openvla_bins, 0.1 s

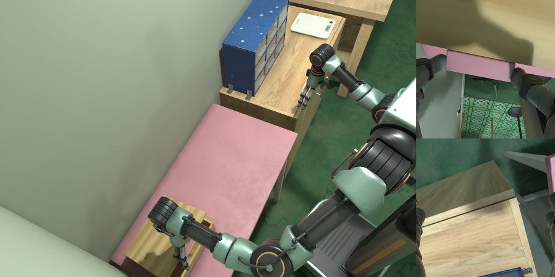R 460 -191 1394, 11 54 84, -71 63 -31, 126, tips 0 -75 146, 12 74 147, -12 74 147. L -53 355 1044, 30 63 72, 38 -77 51, 75, tips 0 34 145, 12 -46 148, -12 -70 148. Base. Camera 1246, -11 -54 -84

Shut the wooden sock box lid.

128 128 128 128 128 128 255 128 128 128 128 128 128 128 128 128 132 135 136 128 128 128 122 128 128 128 128 128 128 128 128 128 128 128 128
